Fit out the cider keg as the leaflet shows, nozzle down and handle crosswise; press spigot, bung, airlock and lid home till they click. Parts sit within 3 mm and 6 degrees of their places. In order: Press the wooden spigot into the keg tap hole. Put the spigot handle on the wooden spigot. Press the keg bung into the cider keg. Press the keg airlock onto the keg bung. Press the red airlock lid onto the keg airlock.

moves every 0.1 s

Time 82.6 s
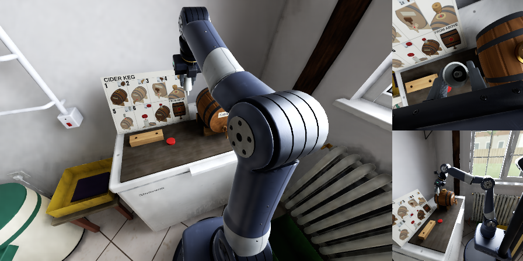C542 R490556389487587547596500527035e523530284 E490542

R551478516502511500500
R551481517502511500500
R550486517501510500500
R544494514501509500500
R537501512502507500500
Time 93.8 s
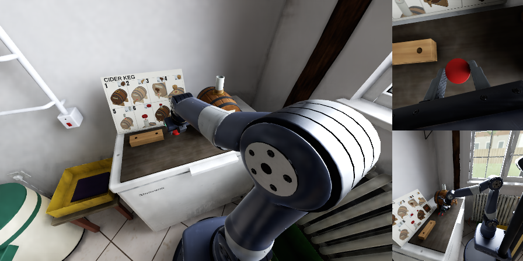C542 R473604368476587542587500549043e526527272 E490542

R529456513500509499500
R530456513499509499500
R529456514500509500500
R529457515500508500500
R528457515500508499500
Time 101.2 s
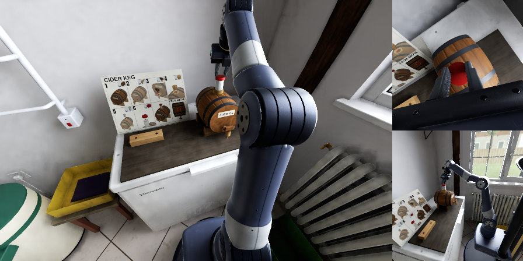C542 R524551401498587549600500504029e529532294 E490542

R501495500500500500500
R500489499
R500490498
hold
hold
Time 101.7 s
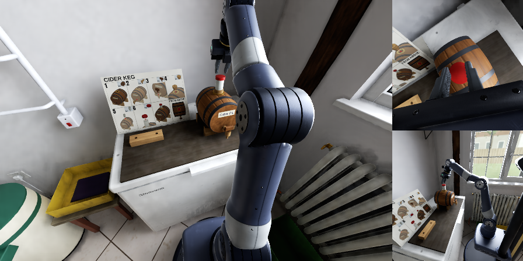C542 R524548400498587549600500504029e529533295 E490542

R501493490
R500487478
R500488463499499500500
R499494454
R499499455499499500500
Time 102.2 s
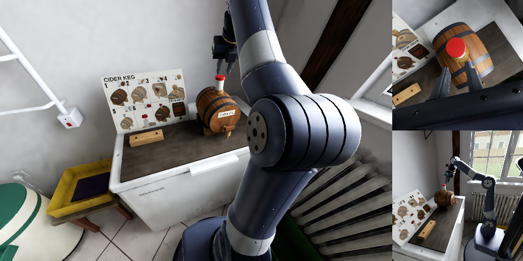C542 R524544384498588548600500505029e529529282 E490542

R499502462499499500540
R500503472499499500540
R500501480499500500540
R500500490499500500540
R500500497499500500540
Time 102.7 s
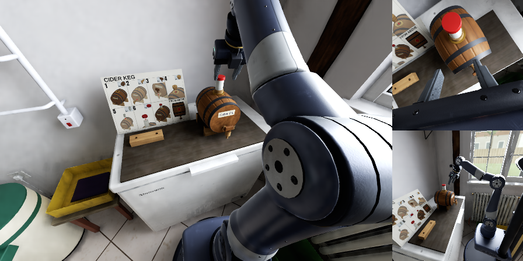C542 R524545373497588547600500506061e530527268 E490542

R501500500500500500534
hold
hold
hold
hold
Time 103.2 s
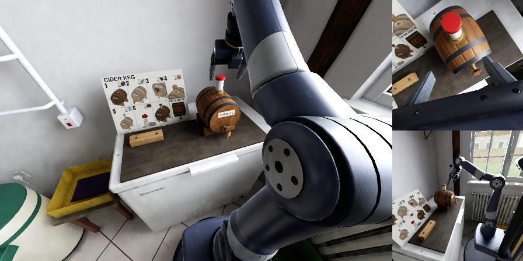C542 R524545373497588547600500506091e530527268 E490542

hold
hold
hold
hold
hold
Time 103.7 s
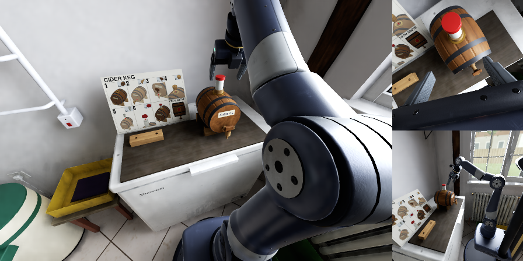C542 R524545373497588547600500506091e530527268 E490542

hold
hold
hold
hold
hold
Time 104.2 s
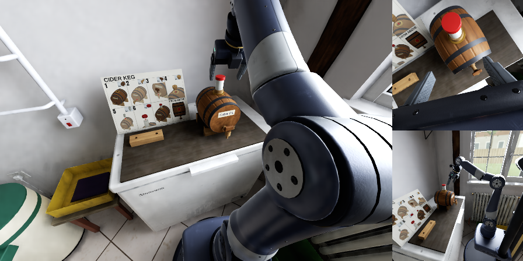C542 R524545373497588547600500506091e530527268 E490542

done
